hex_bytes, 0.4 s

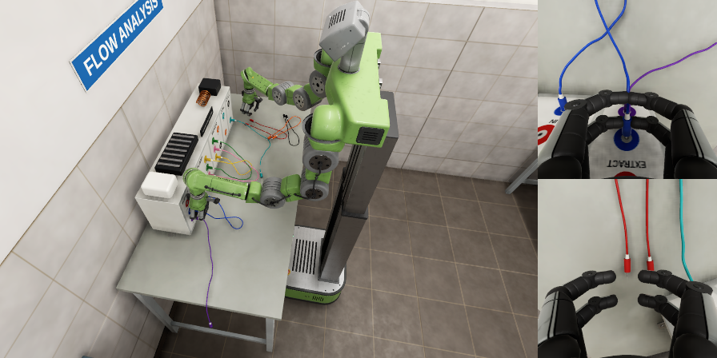R -110 1213 1510, 0 100 0, -55 0 -83, 26, tips 19 -21 131, 18 21 131, -18 21 131, -18 -22 130. L -301 1172 747, -8 100 2, -16 1 -99, 0, tips 18 5 130, 18 -4 131, -18 -11 129, -18 11 129. Base. Camera 1284, 0 78 63, 100 0 0

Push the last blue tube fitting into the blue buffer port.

80C7FD7FA800800800CA78008008008008008008008008008008008007298017FD7FB7A17F6FFF8008008008008008008008008008008008007FC800803
